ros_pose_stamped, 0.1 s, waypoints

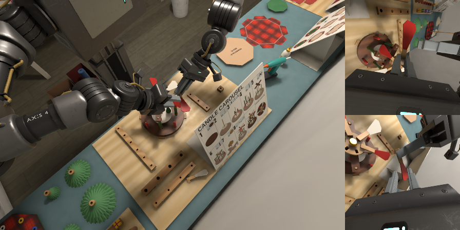R 495 -91 330, 28 64 -71, 41 59 69, 26. L 473 -34 303, -17 -71 -69, -35 -61 71, 11. Base. Camera 712 -303 877, -31 28 -91, 77 63 -7
right_pose: {position: {x: 0.4946, y: -0.0908, z: 0.3299}, orientation: {x: 0.254, y: 0.890, z: 0.374, w: 0.051}}
right_gripper: {position: 0.0261}
left_pose: {position: {x: 0.4735, y: -0.0337, z: 0.3034}, orientation: {x: 0.898, y: -0.198, z: -0.006, w: 0.394}}
left_gripper: {position: 0.0110}
base: {forward: 0.0000, left: 0.0000, turn_left: 0.000}

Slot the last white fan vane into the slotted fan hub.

right_pose: {position: {x: 0.5339, y: -0.1232, z: 0.3199}, orientation: {x: 0.363, y: 0.865, z: 0.345, w: 0.024}}
left_pose: {position: {x: 0.4742, y: -0.0332, z: 0.3031}, orientation: {x: 0.899, y: -0.197, z: -0.006, w: 0.391}}
left_gripper: {position: 0.0000}
base: {forward: -0.0001, left: 0.0000, turn_left: 0.000}
